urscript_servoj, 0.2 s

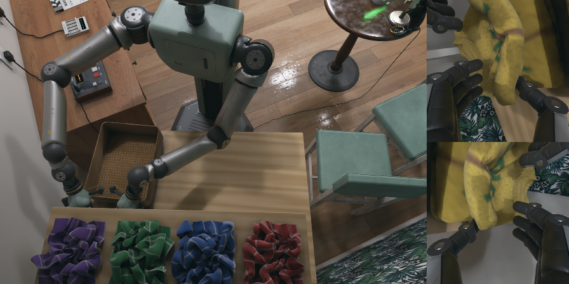R joints 88 39 -98 71 -38 6 84, 782 -185 853, 52 43 -74, 56 48 67, 44, tips 0 -32 145, 23 30 146, 0 30 147, -23 30 147. L joints 40 -8 -32 76 -1 -74 22, 745 -67 847, 65 -16 -74, -72 19 -67, 45, tips 0 32 145, 23 -30 146, 0 -30 147, -23 -30 146. Torso joints 632. Base. Camera 756 330 2008, -35 -15 -93, -33 94 -3
servoj([1.5302, 0.6797, -1.7120, 1.2316, -0.6633, 0.1116, 1.4740]) # right
rq_move(165) # right
set_thumb([0.000, -0.032, 0.145]) # right
set_index([0.023, 0.030, 0.146]) # right
set_middle([0.000, 0.030, 0.147]) # right
set_ring([-0.023, 0.030, 0.147]) # right
servoj([0.7058, -0.1449, -0.5608, 1.3241, -0.0136, -1.2990, 0.3802]) # left
rq_move(164) # left
set_thumb([0.000, 0.032, 0.145]) # left
set_index([0.023, -0.030, 0.146]) # left
set_middle([0.000, -0.030, 0.147]) # left
set_ring([-0.023, -0.030, 0.146]) # left
set_torso([0.632])
set_base([0.000, 0.000, 0.0000])

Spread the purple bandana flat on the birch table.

servoj([1.5372, 0.6851, -1.7084, 1.2413, -0.6719, 0.1101, 1.4772]) # right
rq_move(166) # right
set_thumb([0.000, -0.033, 0.145]) # right
set_middle([0.000, 0.031, 0.146]) # right
servoj([0.7073, -0.1455, -0.5584, 1.3354, -0.0146, -1.3112, 0.3792]) # left
rq_move(166) # left
set_ring([-0.023, -0.031, 0.146]) # left
set_base([0.000, 0.000, -0.0001])
